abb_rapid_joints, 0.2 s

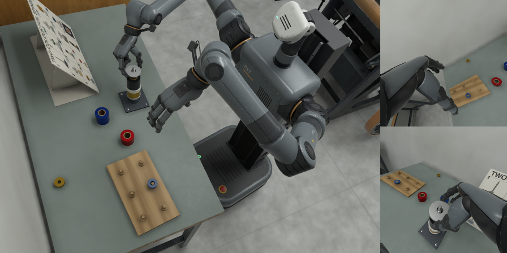R joints 126 130 -123 130 109 -52 20, 462 -347 987, -8 42 -90, 99 11 -4, 36, tips 16 9 124, 26 79 125, 6 44 64, -14 43 56. L joints 109 49 -54 80 -101 102 -128, 534 13 1235, 0 0 -100, -100 0 0, 96, tips 17 13 122, 29 -106 123, 6 -107 125, -18 -107 121. Torso joints 560. Base. Camera 870 414 2058, -38 -35 -86, -82 55 14
T_ROB_R: MoveAbsJ [126.1,129.8,-123.1,129.5,109.1,-52.5,20.3], vmax, fine, tool0;
T_ROB_R: g_MoveTo 35.7;
T_ROB_R: Set_thumb [16.2,9.4,123.5];
T_ROB_R: Set_index [26.4,78.7,124.8];
T_ROB_R: Set_middle [5.6,44.5,63.5];
T_ROB_R: Set_ring [-13.6,43.0,56.1];
T_ROB_L: MoveAbsJ [109.5,49.4,-54.0,79.6,-100.7,102.5,-128.0], vmax, fine, tool0;
T_ROB_L: g_MoveTo 96.0;
T_ROB_L: Set_thumb [16.9,12.6,122.0];
T_ROB_L: Set_index [29.1,-106.0,123.5];
T_ROB_L: Set_middle [5.6,-106.9,124.6];
T_ROB_L: Set_ring [-18.0,-107.0,121.0];
Set_torso [559.9];
Set_base [0.0,0.0,0.0];

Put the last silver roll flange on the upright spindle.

T_ROB_R: MoveAbsJ [125.1,130.6,-123.7,130.2,108.5,-51.5,19.6], vmax, fine, tool0;
T_ROB_R: g_MoveTo 20.7;
T_ROB_R: Set_thumb [16.8,17.3,123.4];
T_ROB_R: Set_index [25.7,72.3,124.1];
T_ROB_R: Set_middle [5.6,44.5,63.4];
T_ROB_R: Set_ring [-13.5,43.1,56.0];
Set_base [-0.1,0.0,0.0];
